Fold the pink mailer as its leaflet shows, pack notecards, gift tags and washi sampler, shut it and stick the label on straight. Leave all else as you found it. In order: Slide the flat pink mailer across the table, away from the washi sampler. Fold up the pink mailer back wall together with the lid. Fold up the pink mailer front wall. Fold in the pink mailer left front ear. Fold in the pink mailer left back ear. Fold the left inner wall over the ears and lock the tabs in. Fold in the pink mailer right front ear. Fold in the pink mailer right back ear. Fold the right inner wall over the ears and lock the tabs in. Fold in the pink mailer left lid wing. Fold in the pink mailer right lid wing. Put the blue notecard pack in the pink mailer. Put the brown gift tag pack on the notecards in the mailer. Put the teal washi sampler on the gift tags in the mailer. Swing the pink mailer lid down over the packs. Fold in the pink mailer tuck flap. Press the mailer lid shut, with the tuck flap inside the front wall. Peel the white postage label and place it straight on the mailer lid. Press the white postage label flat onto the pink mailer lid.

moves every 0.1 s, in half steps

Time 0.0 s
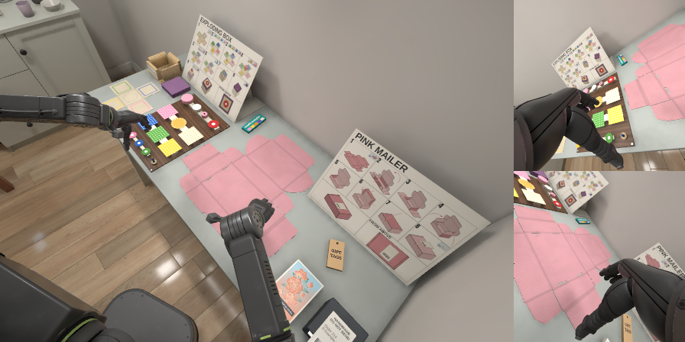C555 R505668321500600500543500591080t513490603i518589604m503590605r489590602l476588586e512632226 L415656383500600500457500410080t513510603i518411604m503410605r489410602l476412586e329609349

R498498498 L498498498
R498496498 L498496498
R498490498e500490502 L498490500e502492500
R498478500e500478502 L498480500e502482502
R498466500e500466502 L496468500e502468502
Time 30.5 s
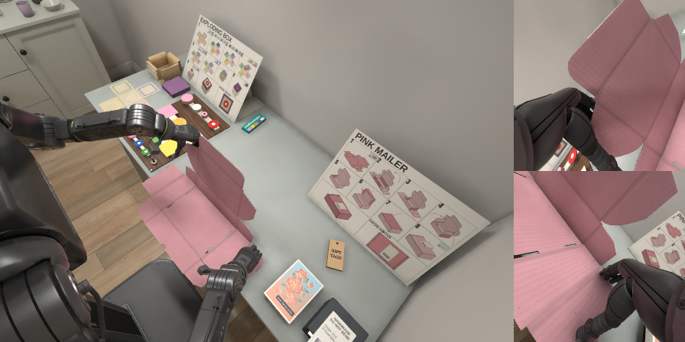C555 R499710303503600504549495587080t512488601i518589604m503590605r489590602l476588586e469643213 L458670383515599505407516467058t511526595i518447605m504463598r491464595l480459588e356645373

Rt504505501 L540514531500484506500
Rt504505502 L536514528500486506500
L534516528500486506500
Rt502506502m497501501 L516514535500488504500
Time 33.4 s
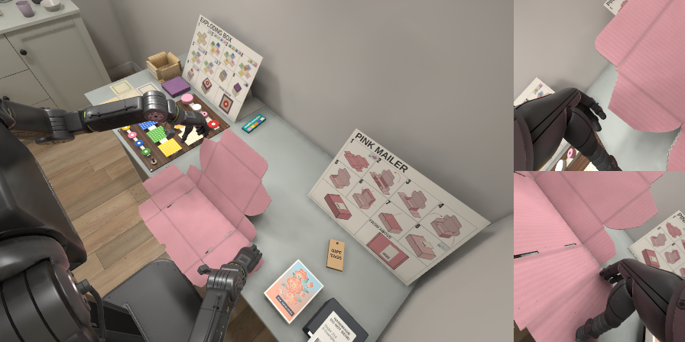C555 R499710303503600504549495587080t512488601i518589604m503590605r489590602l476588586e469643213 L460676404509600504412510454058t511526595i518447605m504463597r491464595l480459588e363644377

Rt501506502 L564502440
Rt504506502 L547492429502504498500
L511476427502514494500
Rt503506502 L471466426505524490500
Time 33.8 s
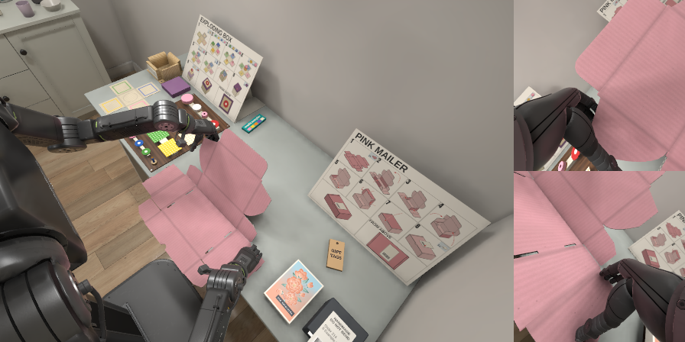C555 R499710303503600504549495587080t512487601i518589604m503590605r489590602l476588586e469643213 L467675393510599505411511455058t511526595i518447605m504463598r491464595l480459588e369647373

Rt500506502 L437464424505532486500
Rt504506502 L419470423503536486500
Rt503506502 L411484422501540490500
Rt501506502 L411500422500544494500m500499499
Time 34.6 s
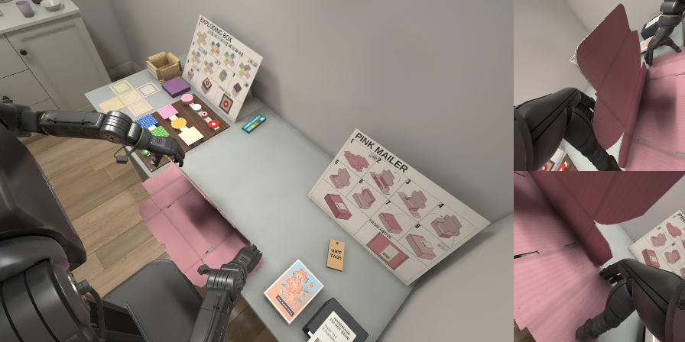C555 R499710303503600504549495587080t512488601i518589604m503590605r489590602l476588586e469643213 L442673369521598501402521500058t511526595i518447605m504462597r491464595l480459588e337634376

Rm498500502 L464538470498530504500m500503501
Li499501501m500502501
Lm500500501
Rt503505502 Li499503500
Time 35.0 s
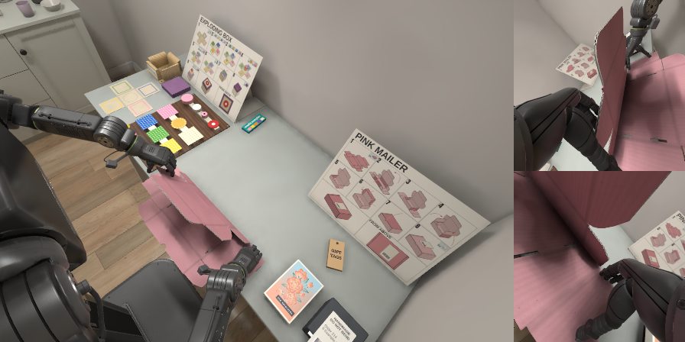C555 R499710303503600504549495587080t512488601i518589604m503590605r489590602l476588586e469643213 L437678364520598498403520512057t511526595i517447606m504464598r491464595l480459588e334629379

Rt504505502 Lm500499499
Rt503505502 Li500503499
Rt500506502 L496516494500510502500i501503498
Rt504505502 L485534485500524504500i502502498
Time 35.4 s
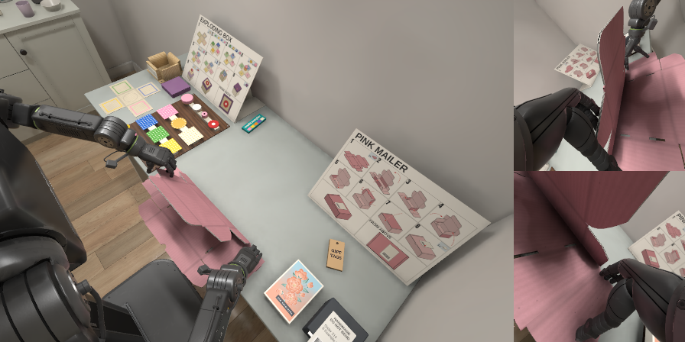C555 R499710303503600504549495587080t512488601i518589604m503590605r489590602l476588586e469643213 L436679364519598497403519515057t511526595i517450605m504463597r491464595l480459588e334629379

L479550479501534508500i502500498
L479558479501538510500i502498500
Rt503505501 L487558479503534510500i501496501
Rt500506501m498499501 L493556482503530510500i499497502
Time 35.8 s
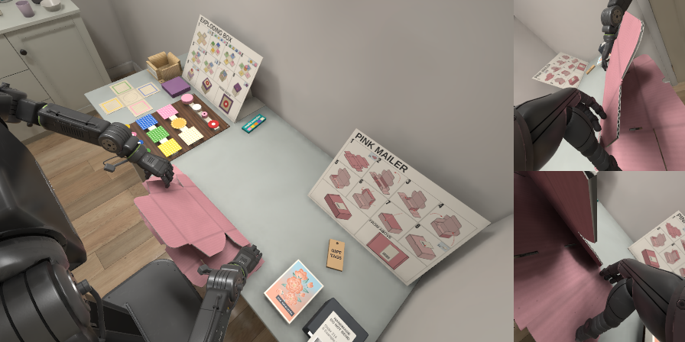C555 R499710303503600504549495587080t512488601i518589604m503590605r489590602l476588586e469643213 L432688360513599495407514535057t511526595i519448604m504463597r491464595l480459588e336627383

Rt504505501 L499542486501520508500i497500501
Rt503505502 Li496503500
Rt505505502 L508492505498494500500i496504500
Rt504506502 L513458517498476494500
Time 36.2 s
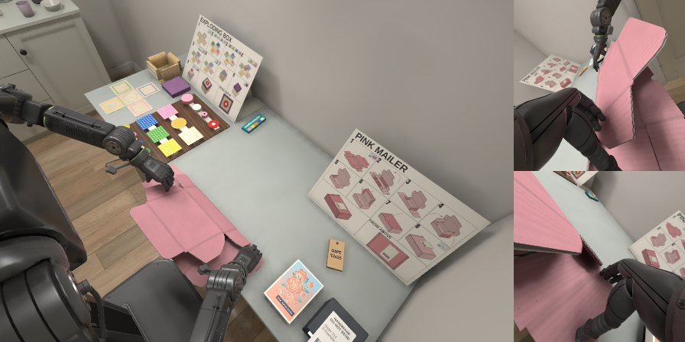C555 R499710303503600504549495587080t512487601i518589604m504590605r489590602l476588586e469643213 L432690359511599495409512539057t511526595i515449605m504463597r491464595l480459588e338628383

Rt502506502 L520436525497462490500i501501501
Rt500506502 L528428530497456490500i504500501
Rt504506502 L540430533499452490500i504498500
L550434539499452492500i504497499
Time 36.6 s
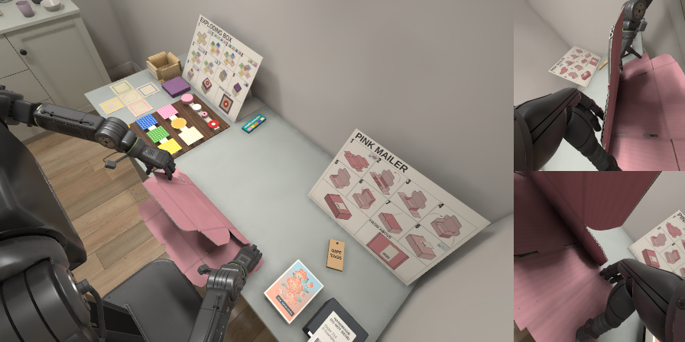C555 R499710303503600504549495587080t512488601i518589604m503590605r489590602l476588586e469643213 L436679364518598497403518515057t511526595i518449606m504463597r491464595l480459588e334628381

Rt503506502m498499502 L563440546500450494500i505493499
L573446557500450498500
Rt501506502 L582458563502452500500i501496499
Rt504505502 L584472565502456502500i497502500m500499501
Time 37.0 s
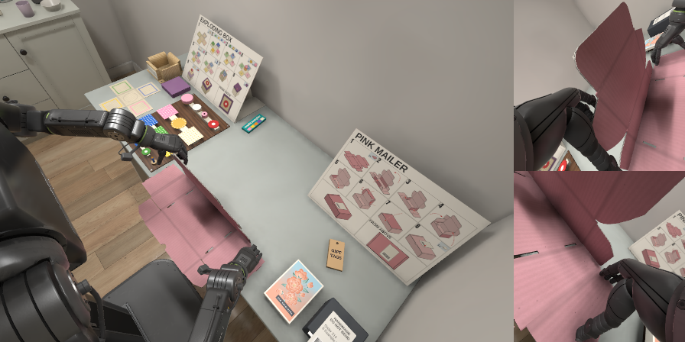C555 R499710303503600504549495587080t512488601i518589604m503590605r489590602l476588586e469643213 L447671373519598502403519488060t511526595i521443605m504463597r491464595l480459588e341637376

Rm498499503 L580486561502462502500i496504500
L573494555500466504500i497505500
L563502548500472506500i499503500
Rt500506501 L555508544500476506500m500501499
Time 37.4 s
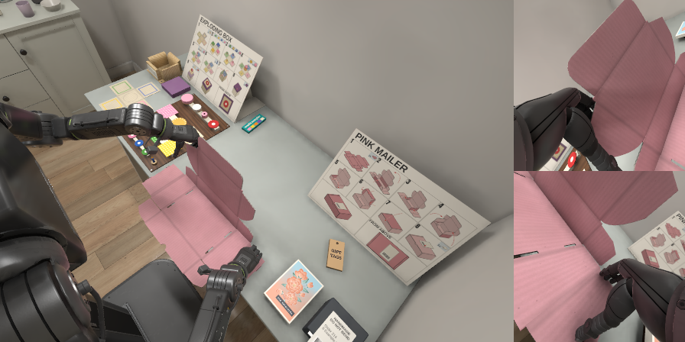C555 R499710303503600504549495587080t512488601i518589604m504590606r489590602l476588586e469643213 L458670382516599505406517471058t511526595i518447605m504462598r491464595l480459588e354644375

Rt504505501 L548512537500480506500
Rt503505501 L542514533500482506500
Rt502506502m497499501 L536516528500484506500
Rt501506502 L532518526498486506500
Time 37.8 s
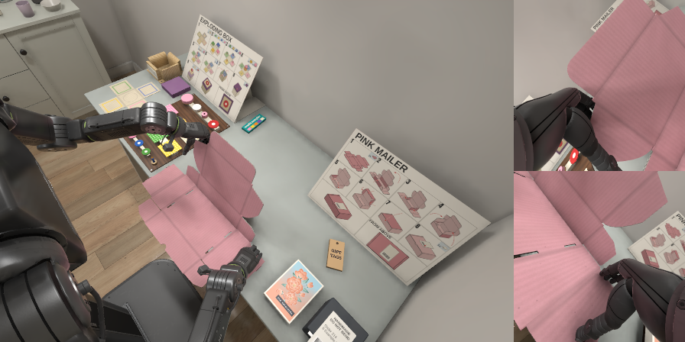C555 R499710303503600504549494587080t512488601i518589604m503590606r489590602l476588586e469643213 L464672388512599505409513461058t511526595i518447605m504463597r491464595l480459588e364646374

Rt504505502 L516514535498490504500
Rt503506502 L491510548
Rt504505502 L460502560
L434496564502502498500
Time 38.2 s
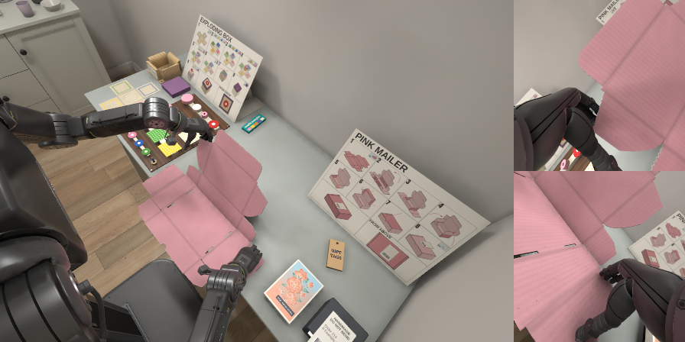C555 R499710303503600504549495587080t512488601i518589604m503590605r489590602l476588586e469643213 L461673395511599505410512458058t511526595i518447605m504463597r491464595l480459588e364645375

Rt503506502 L439494552502504498500
Rt502506502
Rt500506502
Rt504505502
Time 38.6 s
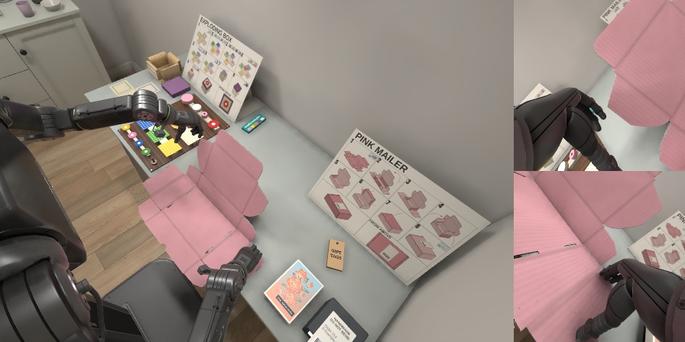C555 R499710303503600504549495587080t512488601i518589604m503590605r489590602l476588586e469643213 L454672401512599506409513460058t511526595i518447605m504463597r491464595l480459588e355641378

L506502500
Rt503506502
R500518496 L496504494500502500500t502483508i500480501m499479507r498479507l496479506
R498494498t504506502 L472512470500510498500t502477509i500472500m499460508r498457508l496460502
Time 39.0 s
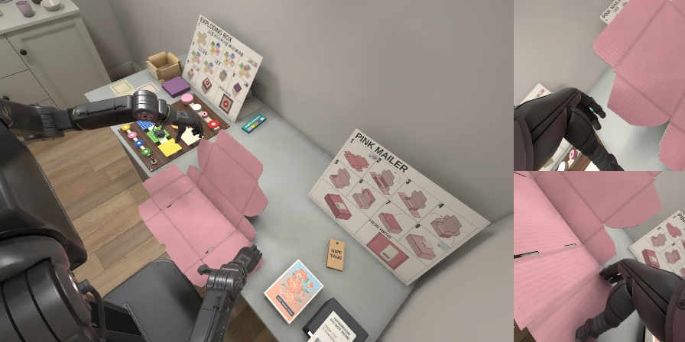C555 R499710303503600504549495587080t512488602i518589604m503590605r489590602l476588586e469643213 L454673400512599506409513461060t512519599i518439606m504454601r490454599l478450592e355641378

R494470504496496504500 L445520444500516496500t502484508i500470500m500456507r499458507l497461499
R483456515498482502500t502504501m498498501 L425526425502522494500t501497502i500479498m500468502r500470502
R470450524500468502500t501500501m501500500 L417526417503524490500t500503499m500481499r500484499l502490496
R462462528500458500500t500497500m502500499 L415528412503524488500i500496498m500491499r500489498l501494497
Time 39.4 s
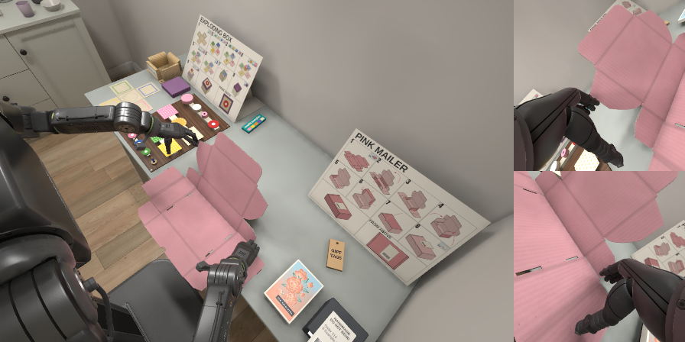C555 R496704306502600502539497592080t515492603i518589604m502589607r489590602l476588586e473641212 L442677388517598506406518472080t513509603i518412605m503413605r489415603l477417589e340638375

R462474530500454500500t500496500 L420530411501524486500l500494497
R462482530502454500500 L424532411501524484500l499496498
R464488532502454502500t499499500 L428534409501524482500r500499500
R464490532502454502500t498500500 L430536407503522480500
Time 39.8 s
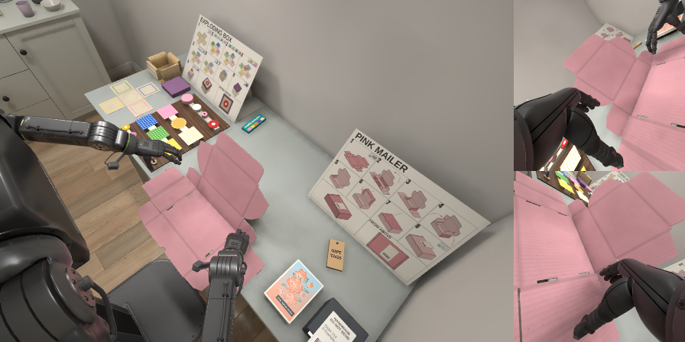C555 R490701311501600503514497599080t515489603i518589604m503589606r489590602l476588586e481637214 L430682373527596504405527485080t513510603i518414605m503411605r489410602l476413586e325631368

R462492534500454500500 L434540404502520476500
R462494538500454500500 L438542402502518474500
R459496541500452500500t499500500 L444544400500518472500
R459500549500452502500 L454544397500514468500
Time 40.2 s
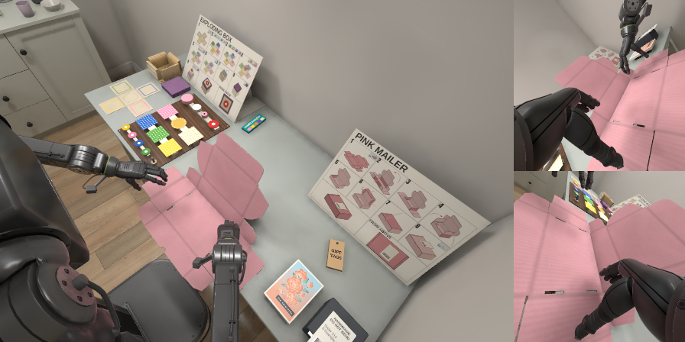C555 R483700317500600503487497599080t513489603i518589604m503589606r489590602l476588586e488636221 L421689357542591502409542496080t513510603i518414605m503411605r489410602l476412586e315628356

R456502555500452502500 L469544396500512466500
R456506559500454500500 L487542391500510464500
R456506561500454500500 L503538388500508464500
R456510565498454500500 L519536389498506464500
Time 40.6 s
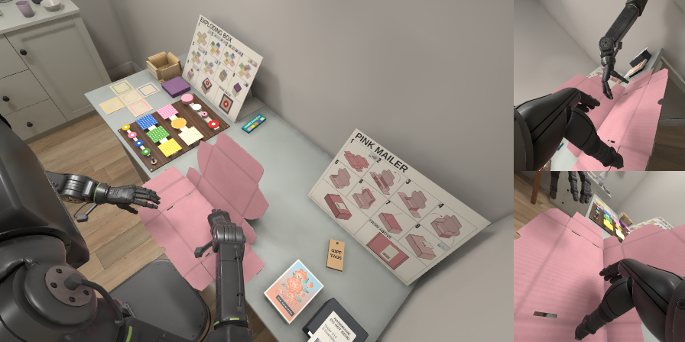C555 R476701327499600502461498592080t513489603i518589604m503589606r489590602l476588586e492638233 L420695339560580500420560501080t513510603i518414605m503411605r489410602l476412586e313632342

R460518562498458500500 L529536394498504464500
R471532544498470500500 L538540402496504462500
R484546523500484500500 L545544417498504464500
R494552508 L548548439498502468500
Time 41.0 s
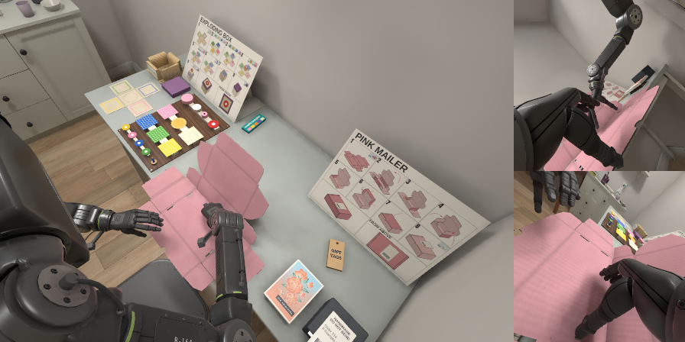C555 R471707334499600501446499584080t513489603i518589604m503589606r489590602l476588586e492641245 L427702323576565498435576502080t513510603i518414605m503411605r489410602l476412586e322641330

R498550502 L545544459498502474500i500497499
R498534498 L529530480
Rm500501500
hold
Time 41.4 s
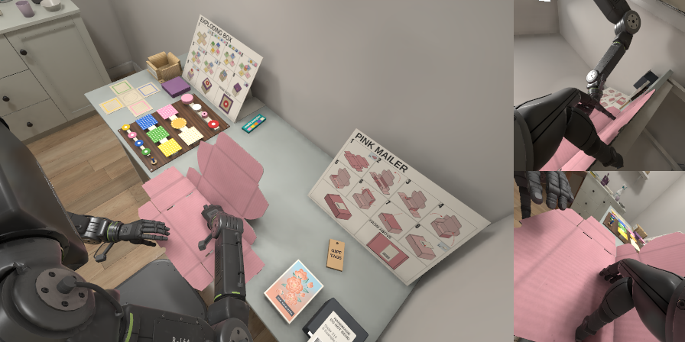C555 R471710335499600503446497584080t512489603i518589604m503589604r489590602l476588586e490643246 L432706319582558497442582502080t513510603i518412605m503411605r489410602l476412586e331648326

R500518498 L500502502500500500500
hold
Rt501502501m501502502
hold
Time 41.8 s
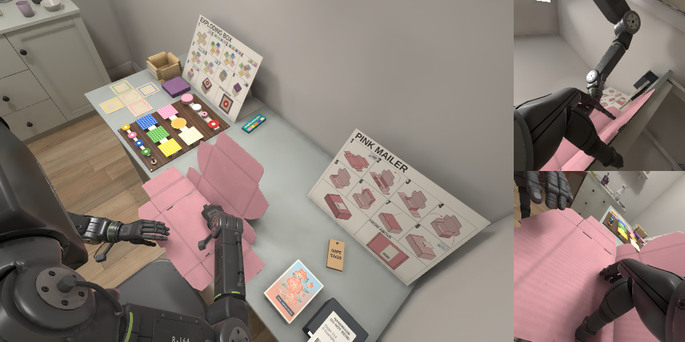C555 R471710335499600503446497584080t512488603i518589604m503589604r489590602l476588586e490643246 L432706319582558498442582502080t513510603i518412605m503411605r489410602l476412586e331648326

Rt501503501
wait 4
Rt501503501m500502502
hold
hold
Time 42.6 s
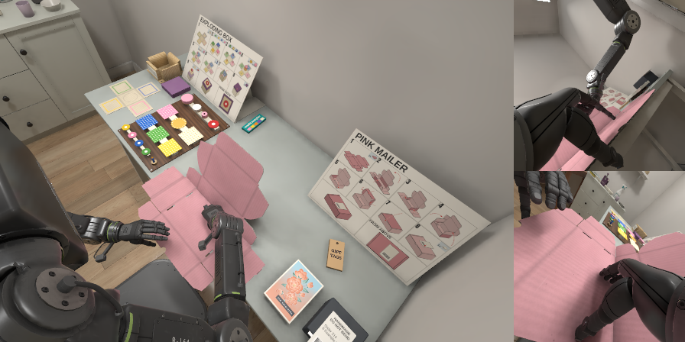C555 R471710335499600504446496584080t513489603i518589604m503589605r489590602l476588586e490643246 L432706319582558498442582502080t513510603i518412605m503411605r489410602l476412586e331648326

Rt501503501
Rm500503501
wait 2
Rt501504501
R498516500 L500496502
R498508500 L500486502
R498498500 L498478502
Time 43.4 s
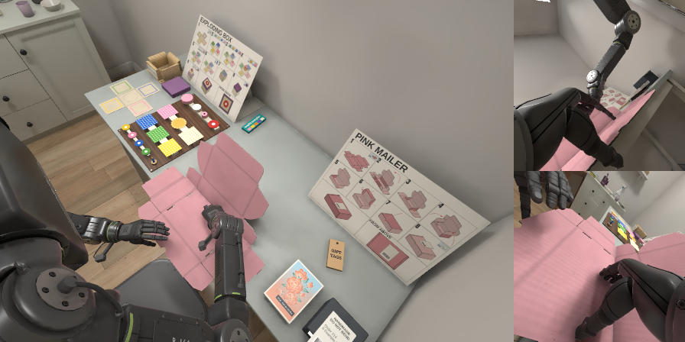C555 R471710334499600504446496584080t513490603i518589604m503590606r489590602l476588586e490643246 L432706319582558498442582502080t513510603i518412605m503411605r489410602l476412586e331648326

R498492500 L500476502
R500488502m501502500 L504480504
R502488504m501500499 L507488508
R506490504t500498500m500498499 L511496511
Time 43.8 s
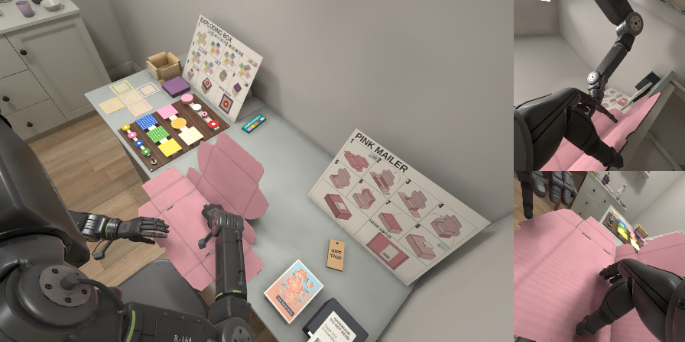C555 R472708335499600502446498584080t513493604i518589604m504592606r489590602l476588586e491642246 L432702320581558497442582502080t513510603i518412605m503411605r489410602l476412586e329647327

R508496506 L513500513
R508498506t499497499 L515500513
R507498508 L515500515
R508502505
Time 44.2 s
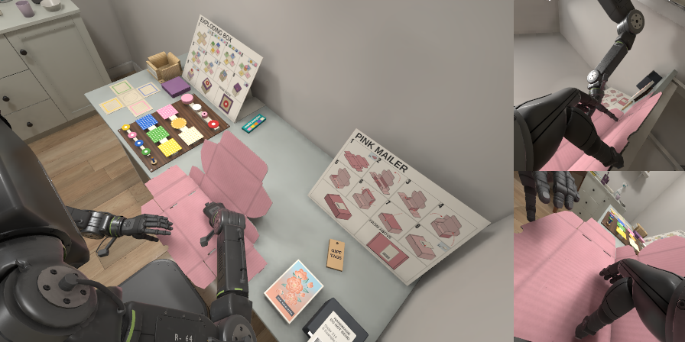C555 R473708336499600502446498584080t513490603i518589604m504590606r489590602l476588586e491642247 L435702322582558497442582502080t513510603i518412605m503411605r489410602l476412586e330648328

R506508498 L498504504500502500500
R503514492 L492508497500504500500
R501516490500502500500 L490514493
R501516490 L497516492500504500500
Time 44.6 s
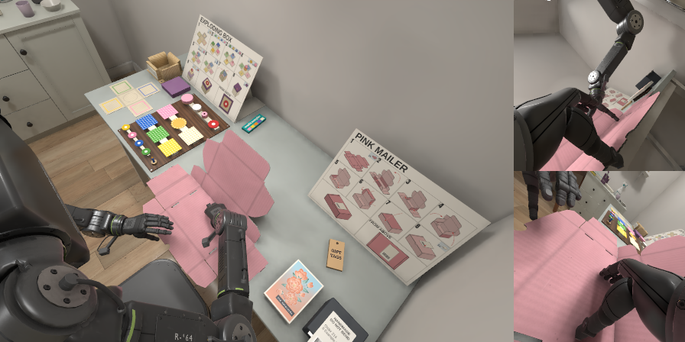C555 R474710336499600502446498584080t512489603i518589604m504590605r489590602l476588586e491642247 L435703322581558496442582502080t513510603i518412605m503411605r489410602l476412586e331648329

R501518488500504500500 L503520490
R501520488m500498500 L506518492
Rt501500500
hold
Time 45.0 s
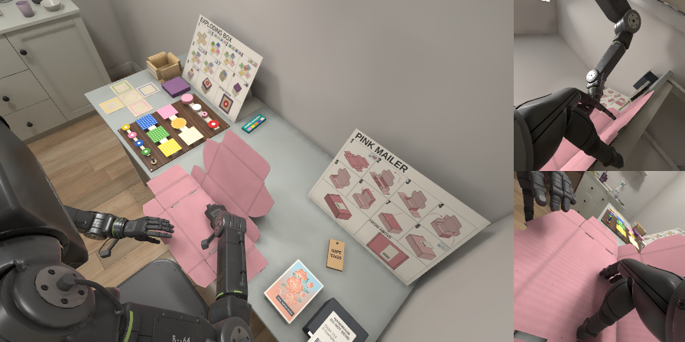C555 R474710335499600502447498585080t511490603i518589604m503592604r489590602l476588586e491642246 L435706321582558495442582503080t513510603i518412605m503411605r489410602l476412586e333649329

Rm500496501 L502500498500500500500
Rt503499500m500495502
Rm500494502
Rt504499500m500494503 L502500500
Rm500493503
L500500500
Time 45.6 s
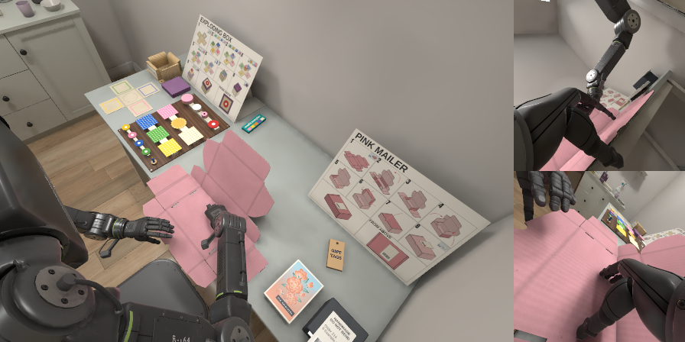C555 R474710335499600502447498585080t511490603i518589604m504593604r489590602l476588586e491642246 L435706321582558495442582503080t513510603i518412605m503411605r489410602l476412586e333649329

Rt504500499m500492502
Rm500491502 L498498500
Rt505500500 L500498500
Rt507502501m499490503
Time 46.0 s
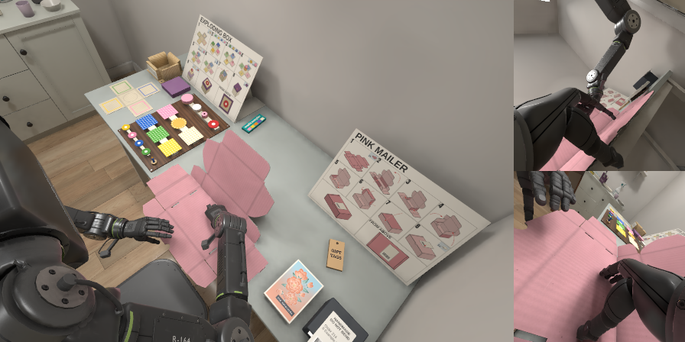C555 R474710335499600503447497585080t511490602i518589604m504593605r489590602l476588586e491642246 L435706321582558495442582503080t513510603i518412605m503411605r489410602l476412586e333649329

Rt507503501
Rt507505502m499489503
Rt507504501
Rm499488502
Rt507503501m499487502
hold
Rm499486502
Rt508503501m500486502 L504500500
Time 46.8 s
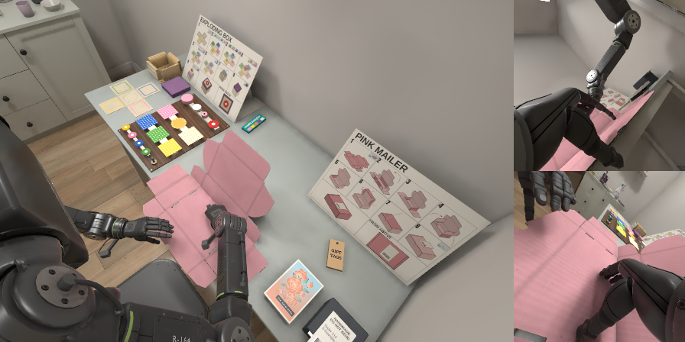C555 R474710335499600503447497585080t512490603i518589604m503592605r489590602l476588586e491642246 L435706321582558495442582503080t513510603i518412605m503411605r489410602l476412586e333649329

Rm500485502 L522498497500498500500
L546492495
Rm499485502 L554472497500496500500
Rm499484502 L546448503
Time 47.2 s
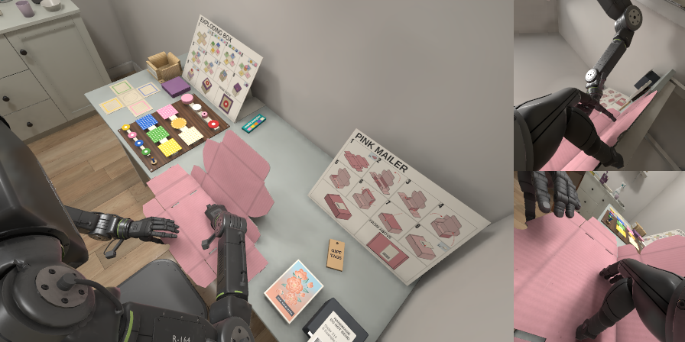C555 R474710335499600503447497585080t512489603i518589604m504592605r489590602l476588586e491642246 L440705321582558496442582502080t513511603i518412605m503411605r489410602l476412586e336651328

L535430512
L535422520t497498501
Rt508503500m500484501 L544430533t496496501
L553442543t495494501
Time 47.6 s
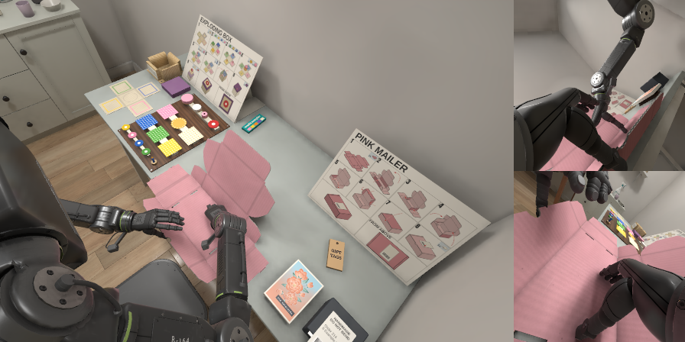C555 R474710335499600503447497585080t513489603i518589604m502590605r489590602l476588586e491642246 L445693323581558497442581502080t515517601i518412605m503411605r489410602l476412586e333650330

Rm501484501 L559462554502498498500t495491503
Rm501485502 L560482560502494498500t496492502
Rt506504501m501486502 L556504562502490502500t495492502
L550520559502488506500t494491502
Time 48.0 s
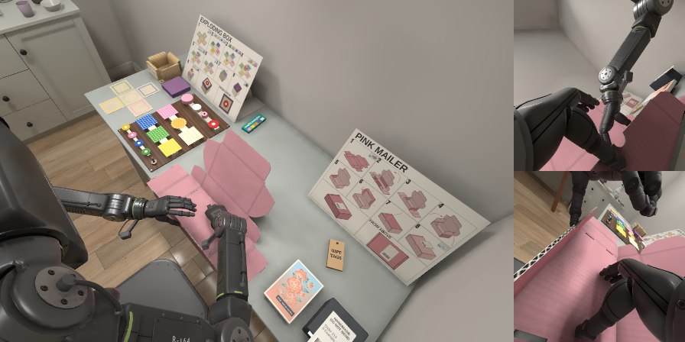C555 R474710335499600503447497585080t514490602i518589604m503589605r489590602l476588586e491642246 L454689332581558499442581500080t516512603i518412605m503411605r489410602l476412586e338652334

Rt505504501 L541528551501488508500t493493501
Rt504504501m501487503 L530530540501490508500t492493501
L518524527t491494501
hold
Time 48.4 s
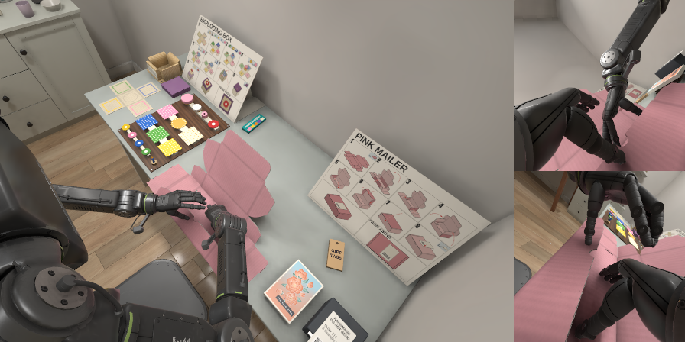C555 R474710335499600503447497585080t513490602i518589604m503589605r489590602l476588586e491642246 L459692339578562503438578496080t518508604i518412605m503411605r489410602l476412586e343654334

L509512511502498500500t489495500
Rt504503501m502487502 Lt487496499
Rm503487502 Lt486497498
Lt485498498
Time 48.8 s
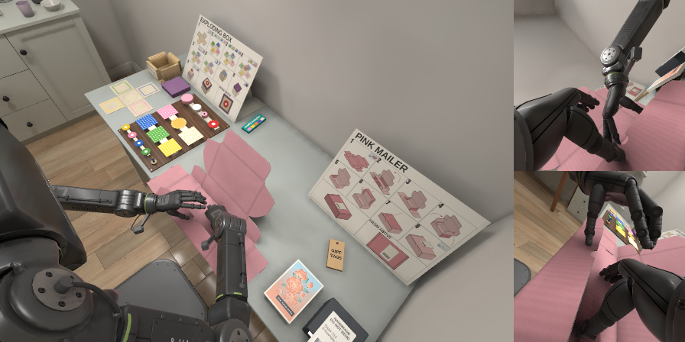C555 R474710334499600503447497585080t513490602i518589604m502589606r489590602l476588586e491642246 L459693339577564504437577495080t518507604i518412605m503411605r489410602l476412586e343654333

Rm503488502 Lt486498499
Lt488498499
L500502502504504494500
Rm503488502 L481482483505508490500t484497498
